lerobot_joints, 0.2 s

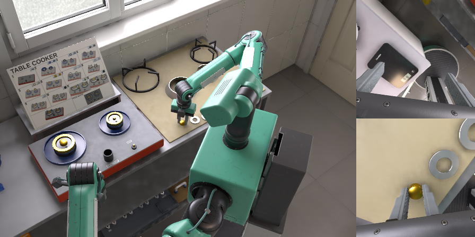R joints 89 84 -120 131 -111 67 -44, 359 -397 28, 0 0 -100, -100 -9 0, 24. L joints 100 70 -77 130 -72 105 -117, 406 310 322, 0 0 -100, 0 -100 0, 110. Torso joints 617. Base. Camera -18 764 1428, 22 -63 -75, -93 -36 3
{"right_j1.pos": 89.4, "right_j2.pos": 84.4, "right_j3.pos": -120.0, "right_j4.pos": 130.6, "right_j5.pos": -111.3, "right_j6.pos": 67.2, "right_j7.pos": -44.3, "right_grip.pos": 22, "left_j1.pos": 100.4, "left_j2.pos": 69.6, "left_j3.pos": -76.9, "left_j4.pos": 129.7, "left_j5.pos": -72.2, "left_j6.pos": 105.0, "left_j7.pos": -117.1, "left_grip.pos": 100, "t1.pos": 617.2, "forward.pos": 0.0, "left.pos": 0.0, "turn_left.pos": 0.0}

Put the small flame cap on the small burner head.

{"right_j1.pos": 90.8, "right_j2.pos": 84.5, "right_j3.pos": -118.2, "right_j4.pos": 131.4, "right_j5.pos": -109.1, "right_j6.pos": 69.6, "right_j7.pos": -44.5, "right_grip.pos": 1, "left_j1.pos": 100.4, "left_j2.pos": 69.7, "left_j3.pos": -76.9, "left_j4.pos": 129.7, "left_j5.pos": -72.2, "left_j6.pos": 105.0, "left_j7.pos": -117.2, "left_grip.pos": 100, "t1.pos": 617.2, "forward.pos": 0.0, "left.pos": 0.0, "turn_left.pos": 0.0}
